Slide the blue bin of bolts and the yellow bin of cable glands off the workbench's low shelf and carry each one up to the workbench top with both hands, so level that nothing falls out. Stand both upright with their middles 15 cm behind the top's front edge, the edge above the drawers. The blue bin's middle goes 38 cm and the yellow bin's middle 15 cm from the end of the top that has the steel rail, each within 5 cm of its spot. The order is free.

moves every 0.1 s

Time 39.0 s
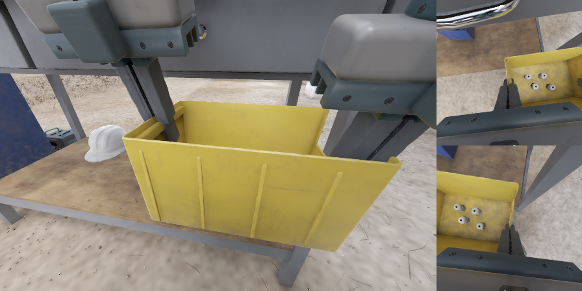C529 R542535286503596527598502481002e622473251 L487526304508594533598499481003e404486310 E511529

R521460470 L519461470e523463471
R519467474 L517468474e523472480
R515475480 L512476481e519481486
R511482485 L509483486e515486490
R506490491 L504490492
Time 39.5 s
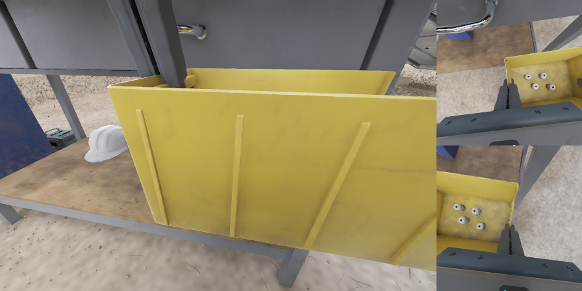C529 R549523276503596527598502481002e627474241 L494514294508594533598498481003e412474301 E511529

R503495496
hold
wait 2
R501498499 L499499500
R501496499e497495503 L499496500e503495500
R501491499e497490504 L499491500e503491501
